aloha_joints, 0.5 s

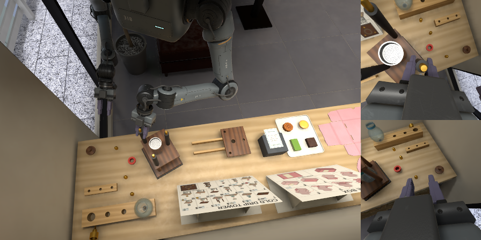R joints -34 26 -25 124 17 -31 2, 357 -166 226, 79 18 -59, 28 -95 9, 36. L joints 6 24 -42 123 -23 -88 71, 411 84 283, 51 -1 -86, 0 -100 1, 25. Torso joints 617. Base. Camera 667 372 1164, -40 -15 -90, -37 93 0
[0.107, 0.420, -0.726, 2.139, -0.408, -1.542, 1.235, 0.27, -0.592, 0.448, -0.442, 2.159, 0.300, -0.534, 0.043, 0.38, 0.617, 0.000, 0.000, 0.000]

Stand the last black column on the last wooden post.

[0.127, 0.446, -0.765, 2.118, -0.400, -1.515, 1.268, 0.11, -0.592, 0.449, -0.442, 2.160, 0.300, -0.534, 0.043, 0.38, 0.617, 0.000, 0.000, 0.000]
